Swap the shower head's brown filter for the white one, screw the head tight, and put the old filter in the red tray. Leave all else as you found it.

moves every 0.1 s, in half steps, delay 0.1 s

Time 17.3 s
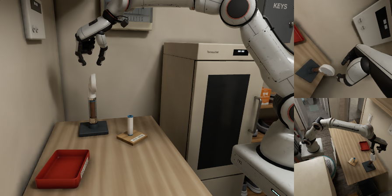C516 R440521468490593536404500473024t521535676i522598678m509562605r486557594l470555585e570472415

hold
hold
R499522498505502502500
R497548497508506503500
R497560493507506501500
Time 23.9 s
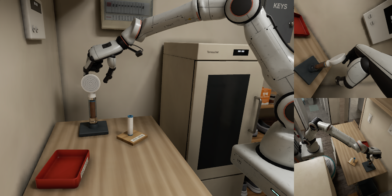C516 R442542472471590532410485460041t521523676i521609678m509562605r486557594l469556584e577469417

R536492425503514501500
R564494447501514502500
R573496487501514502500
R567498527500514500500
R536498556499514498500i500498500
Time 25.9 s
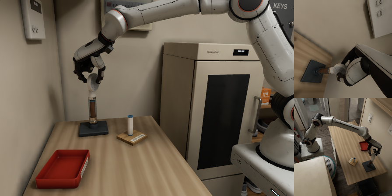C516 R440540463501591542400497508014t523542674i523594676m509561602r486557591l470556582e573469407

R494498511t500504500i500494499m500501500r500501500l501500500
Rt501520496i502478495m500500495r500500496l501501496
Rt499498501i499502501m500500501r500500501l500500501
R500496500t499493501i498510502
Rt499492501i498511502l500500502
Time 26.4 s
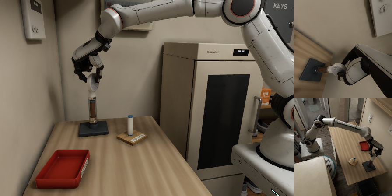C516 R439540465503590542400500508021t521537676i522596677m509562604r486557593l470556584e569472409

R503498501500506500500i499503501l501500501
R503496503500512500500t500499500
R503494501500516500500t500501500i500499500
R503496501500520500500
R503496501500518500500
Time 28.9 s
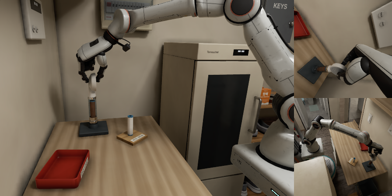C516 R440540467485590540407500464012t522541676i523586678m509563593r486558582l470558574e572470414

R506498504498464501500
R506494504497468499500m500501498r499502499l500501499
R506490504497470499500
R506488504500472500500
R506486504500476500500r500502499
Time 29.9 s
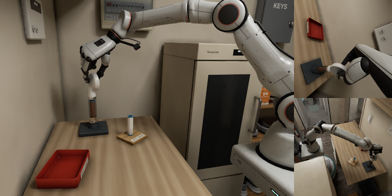C516 R440540467470591530429500430013t523541676i523586678m509564589r486561579l469560572e568476422

R503500497t500499500i500501500
R503500497500502500500t500499500i500501500
R501498497500504500500t500499500i500502500
R501498497500506500500t501498500i500502500
R501498497500510500500t500494500i500507500m500499503r500499502l500499502
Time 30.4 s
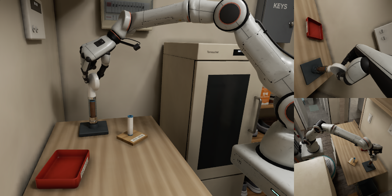C516 R440540467471591531427500432016t523539676i523589678m509564589r486561579l469560572e569476422

R503498497500512500500t499488500i499513500
R503498497500516500500t499485500i499517499m500498509r500497508l501497507
R501498497500518500500t499488500i499514499m500500508r500498505l502496506
R501494497501520502500t500495500m500500509r500496506l501498507
R502496499501520502500t500499500i500503500m500500507r500497505l501499505
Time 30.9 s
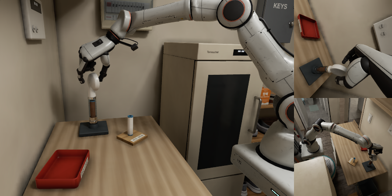C516 R440540467476591534418500443042t522522676i521608678m509562598r486558587l470555579e570474419

R501496497501522502500m500499506l500501504
R501496497503520501500r500500503l501500502
R501496497502512499500r500501502
R502498499500504500500
Rr500501502
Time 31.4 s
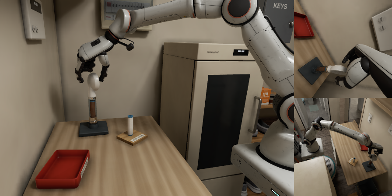C516 R439540467482591538410500457042t522522676i522610678m509561605r486556592l470555584e572471416

hold
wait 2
R505496498
R507496497
hold
hold
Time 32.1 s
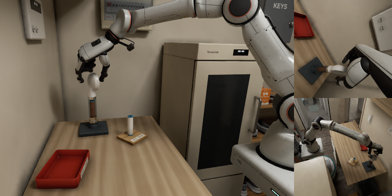C516 R440540466482591538410500457042t522522676i522610678m509561606r486557594l470555584e572471415

R502496499
hold
R516496491499502503500
R544494476497508508500
R566492470496512511500
R568496480497514512500
R558502502494514511500
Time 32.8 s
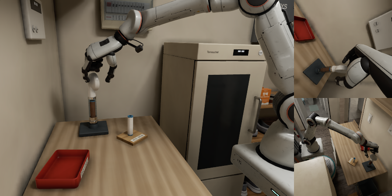C516 R449539462478590537407493463042t522522676i522610678m509561606r486557594l470555584e582465411

R551506525494512511500
R538504546495514509500
R515502557499514503500
R487500554500514500500
R464500542500514500500
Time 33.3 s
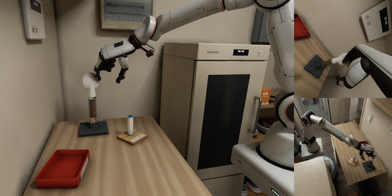C516 R457540473476590537404484477042t522522676i522609678m509561606r486557594l470555584e590461410

R448498521502514499500
R439498497502514499500i499502501
R441498472503514501500
R457498447503514501500
R476494432503512501500
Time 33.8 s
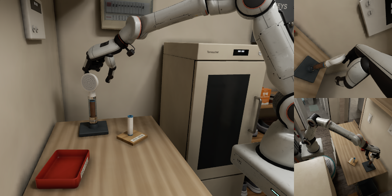C516 R443540471482590540402485490042t522522676i521610679m509561606r486557594l470555584e580466411

R502494427501512502500i500501500
R520496436501512502500
R527496453501512502500
R516496477501514497500i501498499
R495498502500514489500
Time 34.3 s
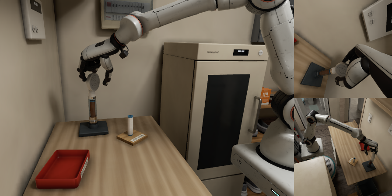C516 R446539458487589543401484502043t522522676i521612678m509561606r486557594l470555584e584462404

R479498521498512486500t500506500
R476498530498506486500t500511500i500501500
R480496529501500487500t500503500i500497500m500500499r500501499
R480496524501500487500t499500500i500499500m499500500r500501500
R484496518500500491500t500503500i500494500
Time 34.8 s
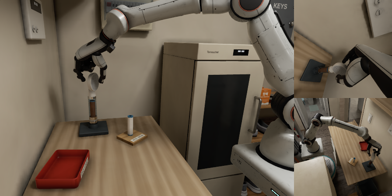C516 R441539464502591542400498508036t522528676i521609678m509561605r486557593l470555584e571470408

R493496510t500504500i500490500l500500501
Rt500504500
Rt500503500i500496500
R501498497500500500500t500502500i500499500
Rt501507499i501493499m501501497r500500497l500501497
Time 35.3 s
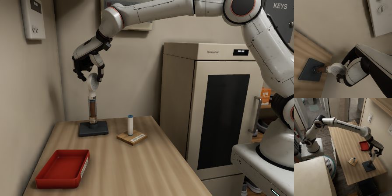C516 R440539466503591542400500508026t521533676i522600678m508561605r486558594l470555585e569471409

R502498499t500499500i499500500m500501500r499500500l500500499
R503498501500504500500t500505499i500495499m500500499r500500499l500500499
R503496501500512500500t500498501i499501501m500500502r500500502l500500502
R500496500500516500500r500500501
R499496498501518502500
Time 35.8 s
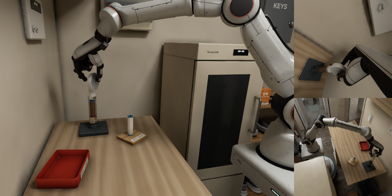C516 R439539466506591542401500514022t522536676i522598678m509562604r486557594l469556584e568472409

R501498497500516500500t500505500i500495500
R501498497502508499500t500506500i500493500
Rt500506500i500493500
Rt499500500i500493500
R503500501i500493500
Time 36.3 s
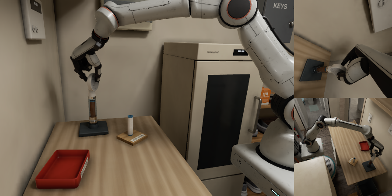C516 R439539466510590541403500522016t521539677i522591679m509562605r486557594l469556585e566473408

Ri501493500
Ri501493500
Rt501507499i501494498r500500499l501500499
R504500498500494500500t501513497i501490496m500500496r500500496l501500496
R506500499500480500500t502518495i502485494
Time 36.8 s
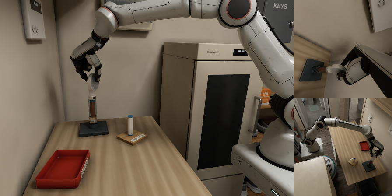C516 R439539466509590542402500522013t521539677i522585679m509562605r486557593l470556584e566474408

R508498499500470500500m500500495r500500496l501501496
R506498499498466501500t501515496m500500495r500500496l501501496
R507498501498464501500r500500496
R507498501498466501500m500500496r500501496l500501497
R507498501498466501500m500500496r500501496l500501497
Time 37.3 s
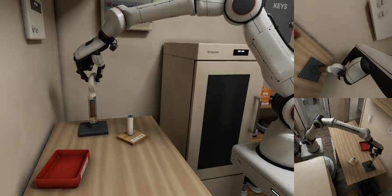C516 R440540466497590543400500492012t522541676i522586678m509562598r486557586l470557578e571471410

R507498501500466500500
R505498502500466500500m500500496r499501496l500501497
R505498502497466499500
R506498504497466499500m500500496r500502498l500501498
R505500502498464501500
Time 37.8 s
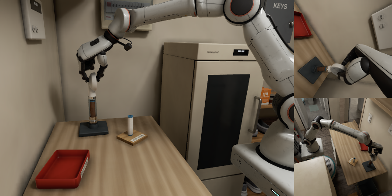C516 R440539466484590540408501461012t522541676i522586678m509563592r486559581l469559573e572471414

R505498502498466501500m500501497r500502499
R505494502497470499500
R505490502497472499500
R505488502500472500500
R505490502500478500500
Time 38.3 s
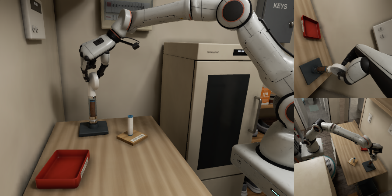C516 R440539467472590533424500435013t522541676i522586678m510564589r486561580l469559573e570474420

hold
hold
R504494498
hold
hold
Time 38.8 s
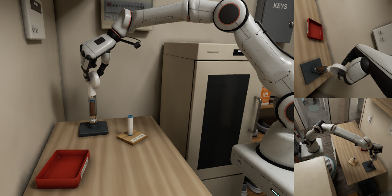C516 R440538467470591530429500430013t522541676i522586678m510564589r486561580l469559573e569476422

R502472499
R501442497
R503414497
R505404496
R507400490500502500500
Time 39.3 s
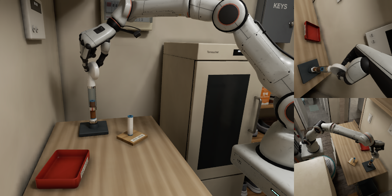C516 R440524467470590530429500430013t522541676i522586678m510564589r486561580l469559573e568476422

R510410478500506500500
R518452457500510500500
R524494437500514500500
R528516426502516499500
R532520415503520501500
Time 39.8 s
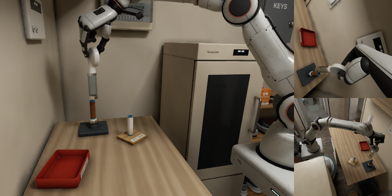C516 R445512454474591533422500438012t521541676i522586678m510564589r486561580l469559573e576468413

R538522408501522502500
R540524403500522500500
R538524404500522500500
R536528405500522500500
R537528407500522500500
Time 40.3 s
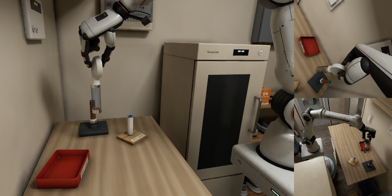C516 R454520432481590539411500455013t521541676i522586678m510564589r486561580l469559573e592459401

R534534410500522500500
R531546414500520500500
R529560428500516500500
R523574444500512500500
R517588460499508498500
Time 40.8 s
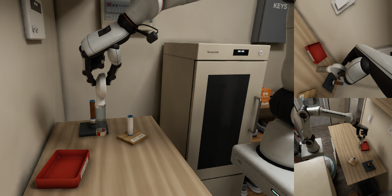C516 R462533409487590543404500472013t521541676i522586678m510564589r486561580l469559573e602456394

R511586475497504499500
R508570488
R504548494
R504520498
R504504500500500500500
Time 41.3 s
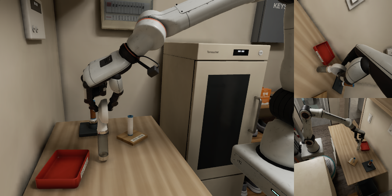C516 R464552404489590542403500474013t521541676i522586678m510564589r486561580l469559573e599457393

R503496501
hold
hold
hold
R501498502
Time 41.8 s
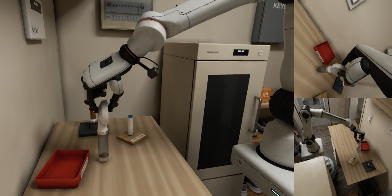C516 R464552404489590542403500474013t521541676i522586678m510564589r486561580l469559573e599457393

R499498503
hold
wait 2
R503500501
R503502501
R503504501
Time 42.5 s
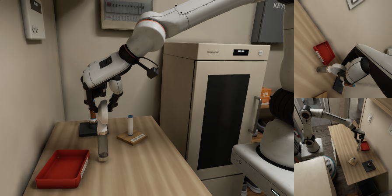C516 R464553405489590542403500474013t521541676i522586678m510564589r486561580l469559573e599457393

R503504501
R502504499
R502504499
R503498501
hold
